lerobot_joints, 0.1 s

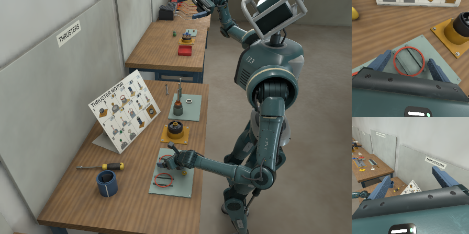R joints 75 65 -22 130 -94 56 4, 405 -164 655, 73 68 -7, 65 -64 41, 110. L joints -3 35 -19 99 -120 39 -39, 448 190 31, 55 -54 -63, -70 -71 0, 97. Torso joints 478. Base. Camera 290 1103 990, 10 -79 -60, -99 -13 0
{"right_j1.pos": 74.7, "right_j2.pos": 65.0, "right_j3.pos": -22.2, "right_j4.pos": 130.2, "right_j5.pos": -94.3, "right_j6.pos": 55.7, "right_j7.pos": 4.2, "right_grip.pos": 100, "left_j1.pos": -3.4, "left_j2.pos": 34.6, "left_j3.pos": -19.4, "left_j4.pos": 98.9, "left_j5.pos": -119.6, "left_j6.pos": 38.8, "left_j7.pos": -38.7, "left_grip.pos": 89, "t1.pos": 478.4, "forward.pos": 0.0, "left.pos": 0.0, "turn_left.pos": 0.0}

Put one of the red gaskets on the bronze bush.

{"right_j1.pos": 74.7, "right_j2.pos": 65.0, "right_j3.pos": -22.2, "right_j4.pos": 130.2, "right_j5.pos": -94.3, "right_j6.pos": 55.7, "right_j7.pos": 4.2, "right_grip.pos": 100, "left_j1.pos": -3.4, "left_j2.pos": 34.6, "left_j3.pos": -19.4, "left_j4.pos": 98.9, "left_j5.pos": -119.6, "left_j6.pos": 38.8, "left_j7.pos": -38.7, "left_grip.pos": 86, "t1.pos": 478.4, "forward.pos": 0.0, "left.pos": -0.1, "turn_left.pos": 0.0}
